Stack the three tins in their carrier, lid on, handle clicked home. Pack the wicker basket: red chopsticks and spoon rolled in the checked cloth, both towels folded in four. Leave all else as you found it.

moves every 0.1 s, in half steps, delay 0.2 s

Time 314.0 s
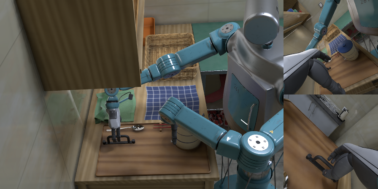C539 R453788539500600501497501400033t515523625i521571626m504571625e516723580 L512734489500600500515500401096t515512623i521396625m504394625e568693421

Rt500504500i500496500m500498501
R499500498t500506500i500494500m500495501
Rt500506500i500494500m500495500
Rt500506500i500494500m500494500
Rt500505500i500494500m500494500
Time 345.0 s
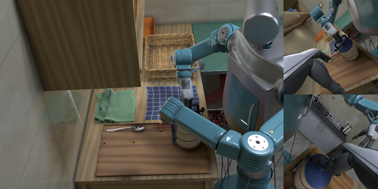C539 R533749536499600500496500400000t513543623i521550625m504550624e536740619 L512734489500600500515500401096t515512623i521396625m504394625e568693421

R500502500
R500502500
R500500500e506510500
R501502502e508508500
R500504500t501513495i499490496e505506503
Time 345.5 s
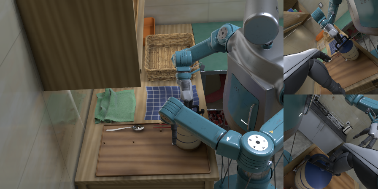C539 R533751536499600500496500400000t513543623i521550625m504550624e538742619 L512734489500600500515500401096t515512623i521396625m504394625e568693421

R500502500e501504504
R500502500e499502504
Rt504513495
hold
hold
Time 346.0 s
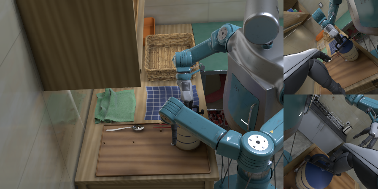C539 R533752536499600500496500400000t513543623i520550625m504550624e538742619 L512734489500600500515500401096t515512623i521396625m504394625e568693421

hold
hold
hold
hold
hold
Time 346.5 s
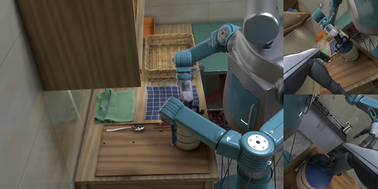C539 R533752536499600500496500400000t513543623i520550625m504550624e538742619 L512734489500600500515500401096t515512623i521396625m504394625e568693421

hold
R500504500t502507497i500494498m500498499
R500502500t500501500i500499500m500499500
Rt500499500i500501500m500501500
Rt500498500i499501500m500502500
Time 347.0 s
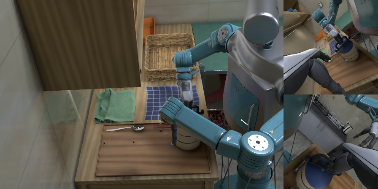C539 R533752536499600500496500400000t513543623i521551625m504550624e538742619 L512734489500600500515500401096t515512623i521396625m504394625e568693421

Rt500498500i500502500m500503500
Rt500497500i500503500m500503500
Rt501492500i500509499m500508500
Rt501486501i500514500m500514501
Rt502482501i500518500m500518501
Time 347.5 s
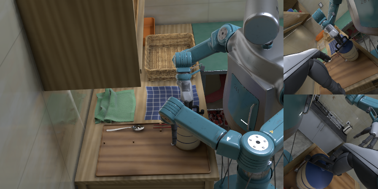C539 R533752536499600500496500400000t513540623i521554626m504554624e538742619 L512734489500600500515500401096t515512623i521396625m504394625e568693421

Rt501480501i500519501m500519501
Rt501482500i500517500m500517500
Rt500489500
Rt500494500
hold
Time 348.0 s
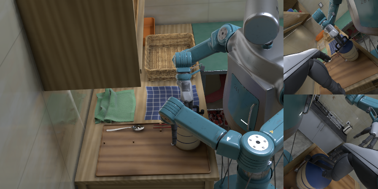C539 R533752536499600500496500400051t515514625i521580626m504580625e538742619 L512734489500600500515500401096t515512623i521396625m504394625e568693421

hold
hold
hold
R500498500
R500484500
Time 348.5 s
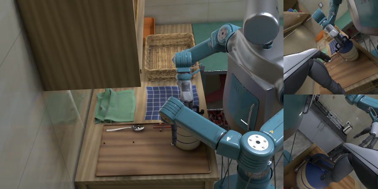C539 R533752536499600500496500400058t515510625i521583625m504583625e538742619 L512734489500600500515500401096t515512623i521396625m504394625e568693421

R498468501
R496460501
R496458501
R498458501
R498462501
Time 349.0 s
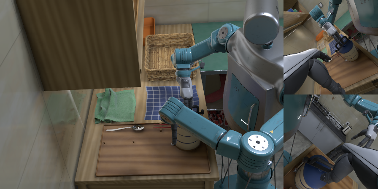C539 R533746536499600500496500400058t515510625i521583625m504583625e533739617 L512734489500600500515500401096t515512623i521396625m504394625e568693421

R498476499
hold
hold
hold
R483502528
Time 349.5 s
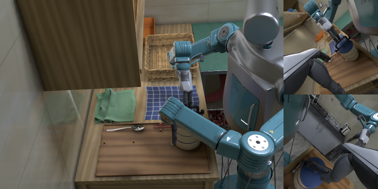C539 R532739536499600500496500400058t515510625i521583625m504583625e530736615 L512734489500600500515500401096t515512623i521396625m504394625e568693421

R465504553
R458504566
R458504564e536486563
R458504564e537486556
R461508561t500504500i501497500m500497500
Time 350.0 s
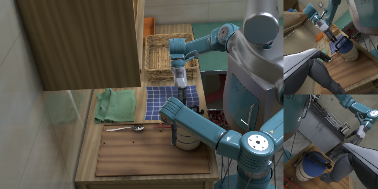C539 R525740546499600500496500400058t515510625i521583625m504583625e537733628 L512734489500600500515500401096t515512623i521396625m504394625e568693421

R471524552496500501500t500510500i501492500m500492500
R480540541490500501500t500513500i500488500m500488500
R485550535487498499500t500512500i500488500m500488500
R484552533487498499500t500511500i500487500m500488500
R484552533487500499500t500502500i500497500m500498500e556522515
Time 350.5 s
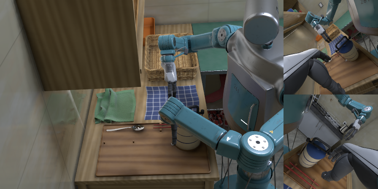C539 R517746560499600495497495400038t515520625i521574626m504574625e550733641 L512734489500600500515500401096t515512623i521396625m504394625e568693421

R486552531490500501500t501505499i500496499m500498500
R494556516494500500500t500502500i500497500m500498500
R501558502496500501500t500505500i500495500m500495500
R502560493498500501500m500495500
R502562493498500501500t501506498i500496499m500498499
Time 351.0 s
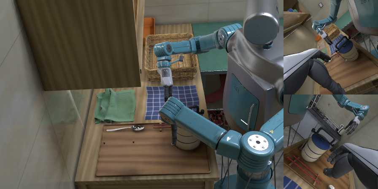C539 R514760566500599486497486401021t515529625i521564625m504566625e562739642 L512734489500600500515500401096t515512623i521396625m504394625e568693421

R502562493t500501500i500499500m500498500
R504562493498500501500
R502560493498500501500
R502556493
R501536496
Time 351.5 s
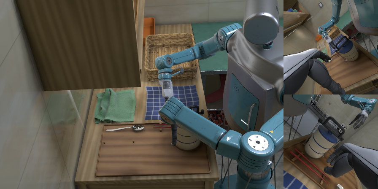C539 R515777564500599483498483401015t515532624i521561625m504562625e568744639 L512734489500600500515500401096t515512623i521396625m504394625e568693421

hold
hold
hold
hold
R500500500
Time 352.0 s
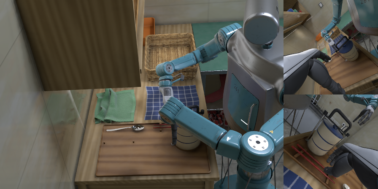C539 R515783564499599483498483401015t515531625i521561625m504561625e569746638 L512734489500600500515500401096t515512623i521396625m504394625e568693421

hold
hold
hold
hold
hold
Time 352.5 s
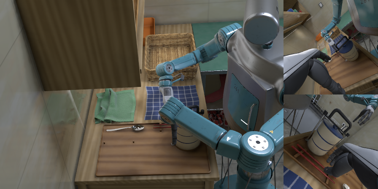C539 R515783564499599483498483401015t515531625i521561625m504561625e569746638 L512734489500600500515500401096t515512623i521396625m504394625e568693421

R512516499
R525534499
R531542498
R529538498
R516528500e523510494
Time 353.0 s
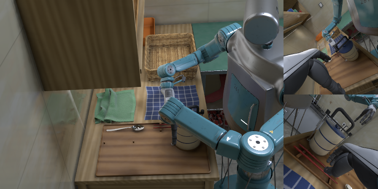C539 R519788563500599483497483401015t515531625i521561625m504561625e573747638 L512734489500600500515500401096t515512623i521396625m504394625e568693421

R506518500
R500512500
R500510500
R500510500
R500510500
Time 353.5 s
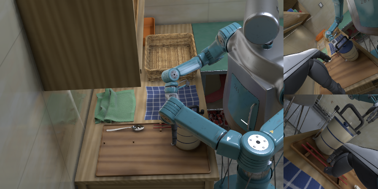C539 R522793563499599483498483401015t515531625i521561625m504561625e576749637 L512734489500600500515500401096t515512623i521396625m504394625e568693421

R500510500
R500512500
hold
Rt499500500
hold
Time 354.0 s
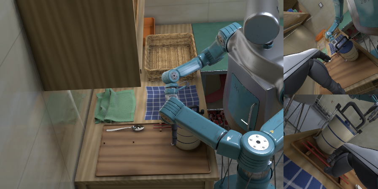C539 R522795563499599483497483401014t516532624i521561625m504561625e576749637 L512734489500600500515500401096t515512623i521396625m504394625e568693421

hold
R499510498498500499500
hold
Rt499499500
hold
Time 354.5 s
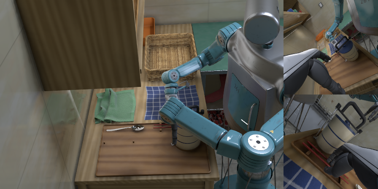C539 R521795563500599483497483401014t516532624i521561625m504561625e576749637 L512734489500600500515500401096t515512623i521396625m504394625e568693421

Rt498499500
R502510499
Rt498499501
hold
hold
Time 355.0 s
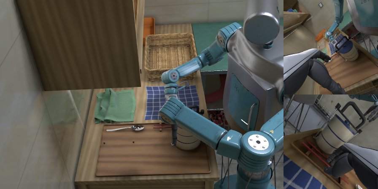C539 R522795563500599483497483401014t515532624i521561625m504561625e576749637 L512734489500600500515500401096t515512623i521396625m504394625e568693421

hold
hold
hold
hold
hold
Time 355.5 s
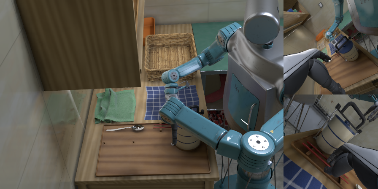C539 R522795563500599483497483401014t515533624i521561625m504561625e576749637 L512734489500600500515500401096t515512623i521396625m504394625e568693421

hold
hold
Rt498498501
hold
hold
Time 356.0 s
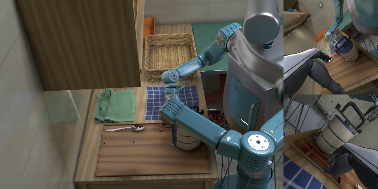C539 R522795563500599483497483401014t515533624i521561625m504561625e576749637 L512734489500600500515500401096t515512623i521396625m504394625e568693421

hold
Rt498497500
hold
hold
hold
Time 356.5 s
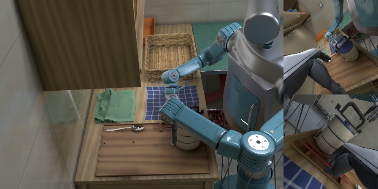C539 R522795563500599483497483401014t515532625i521561625m504561625e576749637 L512734489500600500515500401096t515512623i521396625m504394625e568693421

hold
R498506499
R496502499500500500500t499500500i500499500m500499500
R491502498506500500500t500503499i500497499
R489502497515500500500t500508498i500495498m500497499
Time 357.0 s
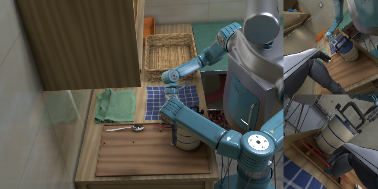C539 R522795563500599483497483401014t515532624i521561625m504561625e576749637 L512734489500600500515500401096t515512623i521396625m504394625e568693421

R488502495518500499500
R488500495516500500500
R491502498511500501500i500498500
R498504499
R500506500
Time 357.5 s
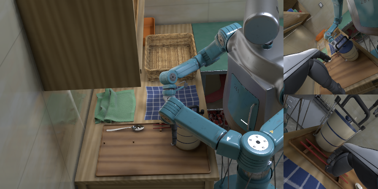C539 R519795563500600496497496400005t515538623i521557624m504558624e570749635 L512734489500600500515500401096t515512623i521396625m504394625e568693421

R500506500
R500506500t500501500
Rt501500500i500499500
Rt500499500m500501501
Ri499500500
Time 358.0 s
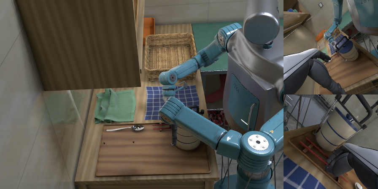C539 R518796563500600497497497400005t515538623i521557624m504558624e570749635 L512734489500600500515500401096t515512623i521396625m504394625e568693421

Rt500499500
hold
Ri500501500
hold
hold
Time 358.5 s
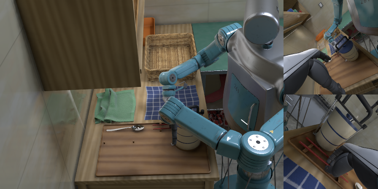C539 R518796563500600496497496400007t515536623i520557625m504558625e570749635 L512734489500600500515500401096t515512623i521396625m504394625e568693421

Rt500501500
Rt500502500i500499500
Rt500503500i500498500
Rt500502500
Rt500501500m500500501
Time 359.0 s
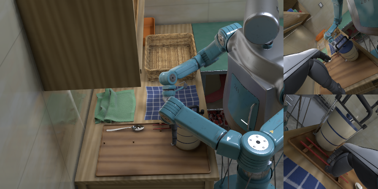C539 R518796563500600496497496400006t515537623i521558625m504558625e570749635 L512734489500600500515500401096t515512623i521396625m504394625e568693421

hold
Rt500499500
hold
hold
Ri501500500
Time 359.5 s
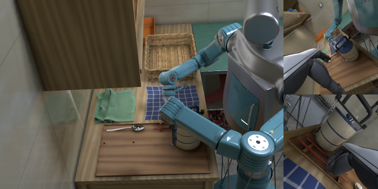C539 R518796563500600496497496400006t515536624i521557625m504558625e570749635 L512734489500600500515500401096t515512623i521396625m504394625e568693421

hold
hold
hold
Rt500499500i499502500m500502500
hold
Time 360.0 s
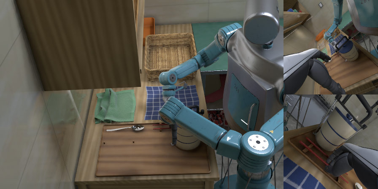C539 R518796563500600496497496400006t515536624i522557625m504558625e570749635 L512734489500600500515500401096t515512623i521396625m504394625e568693421

hold
Rt500498501i500501501
Rm500503501
Ri500501500
hold
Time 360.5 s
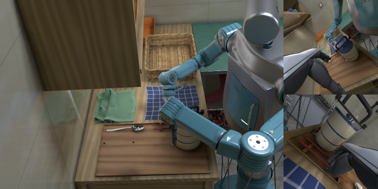C539 R518796563500600496497496400009t515535624i521560626m504558625e570749635 L512734489500600500515500401096t515512623i521396625m504394625e568693421

Rm500503501
Rt500498500
hold
R502504499
R502506499
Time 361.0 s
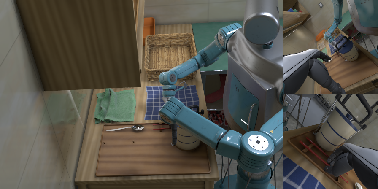C539 R518796563500600496497496400010t515535624i521560625m504560625e570749635 L512734489500600500515500401096t515512623i521396625m504394625e568693421

Rt500498501
R502508499
Rt500500501i500498500m500500501
Rt500504500i500495500m500496500
Rt500505500
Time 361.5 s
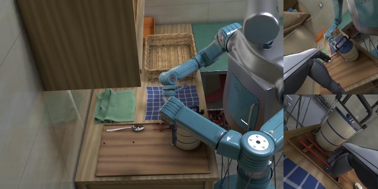C539 R518796563499600496497496400010t515534624i521560625m504559625e570749635 L512734489500600500515500401096t515512623i521396625m504394625e568693421

Rt500506500i500495500m500496500
Rt500502499i500499499m500501500
Rt501506498i500497499m500501500
Rt501509497i500495498m500500499
R500506500
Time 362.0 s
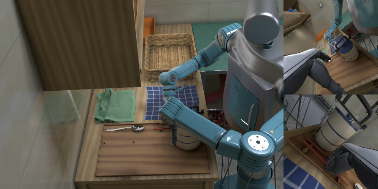C539 R519796562499600496497496400004t515537625i521556625m504556625e570750635 L512734489500600500515500401096t515512623i521396625m504394625e568693421

Rm500499500
hold
hold
hold
hold
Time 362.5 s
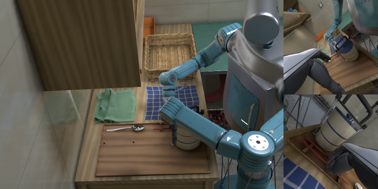C539 R518796562499600496497496400003t515538625i521556625m504556624e570750634 L512734489500600500515500401096t515512623i521396625m504394625e568693421

hold
R501502502
R501496502
R500492500
R500488500
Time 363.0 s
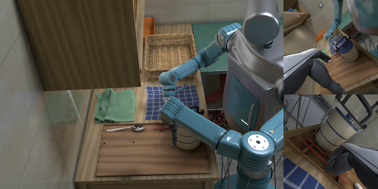C539 R519796563499600496497496400003t515538625i521556625m504556625e570749635 L512734489500600500515500401096t515512623i521396625m504394625e568693421

R500486500
R501486502
R498482509
R497480518
R494478522
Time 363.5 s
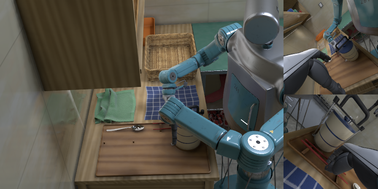C539 R519793563500600497497497400003t515538625i521556625m504556625e569748636 L512734489500600500515500401096t515512623i521396625m504394625e568693421

R496478522
R496486514m500497499
R499496504
hold
hold
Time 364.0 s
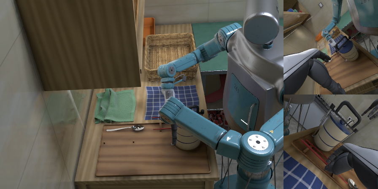C539 R517788567500600496497496400003t515538625i521556625m504556625e569745639 L512734489500600500515500401096t515512623i521396625m504394625e568693421

hold
hold
hold
hold
hold
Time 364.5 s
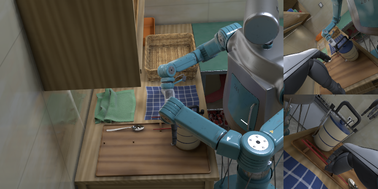C539 R518788567500600497497497400003t515538625i521556625m504556625e569745639 L512734489500600500515500401096t515512623i521396625m504394625e568693421

hold
hold
hold
hold
hold
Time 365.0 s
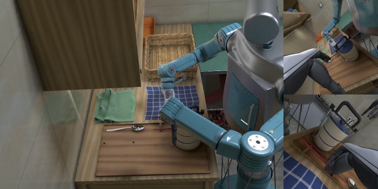C539 R517788567500600497497497400003t515538625i521556625m504556625e569745639 L512734489500600500515500401096t515512623i521396625m504394625e568693421

hold
hold
hold
hold
hold
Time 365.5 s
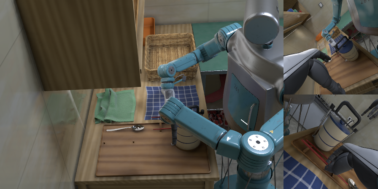C539 R517788567500600497497497400003t515538625i521556625m504556625e569745639 L512734489500600500515500401096t515512623i521396625m504394625e568693421

hold
hold
hold
hold
hold
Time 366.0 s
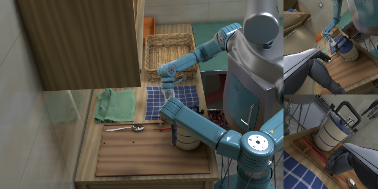C539 R518788567500600497497497400003t515538625i521556625m504556625e569745639 L512734489500600500515500401096t515512623i521396625m504394625e568693421

hold
R497494518502510499500
R495490533502522499500
R494488539502526499500
R494488537502526499500
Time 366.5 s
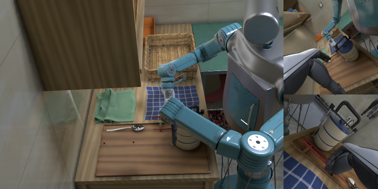C539 R517787570500600497492497400003t515538625i521556625m504556625e571743641 L512734488500600500515500401096t515512623i521396625m504394625e568693421

R494490537502526499500
R494490539502526499500e532494510
R494488539504526499500
R494490537504526499500
R491496536502530499500
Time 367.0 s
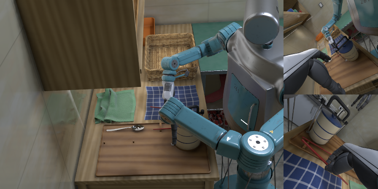C539 R515784580500600499469499405003t515538625i521556625m504556625e579741645 L512734489500600500515500401096t515512623i521396625m504394625e568693421

R489502536500534500500
R489504536500536500500
R489504536500536500500
R489504534500536500500
R489504534501536502500
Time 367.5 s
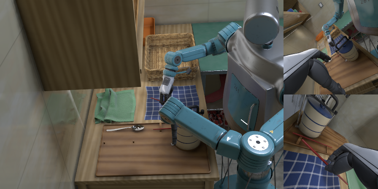C539 R513784590500600500442500418003t515538625i521556625m504556625e588742645 L512734489500600500515500401096t515512623i521396625m504394625e568693421

R489504534502536501500
R489504536502536499500
R489504536500536500500
R489504536500536500500
R489504534500536500500
